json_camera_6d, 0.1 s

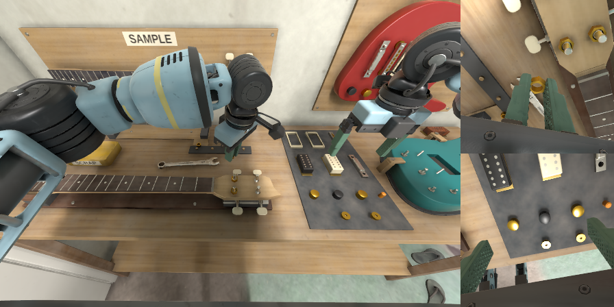R 311 -7 394, 0 69 72, 100 1 -1, 110. L 4 2 448, -13 62 78, -62 56 -55, 16. Base. Camera 1295, 0 -69 -72
{"right": {"position": [0.311, -0.007, 0.394], "rotation": [0.011, -0.721, 0.693, 1.000, 0.007, -0.009], "gripper": 0.110}, "left": {"position": [0.004, 0.002, 0.448], "rotation": [0.772, 0.554, -0.311, -0.622, 0.559, -0.548], "gripper": 0.016}, "base": [0.000, 0.000, 0.000]}

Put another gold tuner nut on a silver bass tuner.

{"right": {"position": [0.311, -0.007, 0.394], "rotation": [0.011, -0.721, 0.692, 1.000, 0.008, -0.008], "gripper": 0.109}, "left": {"position": [0.051, 0.023, 0.429], "rotation": [0.877, 0.440, -0.195, -0.458, 0.641, -0.616], "gripper": 0.000}, "base": [0.000, 0.000, 0.000]}
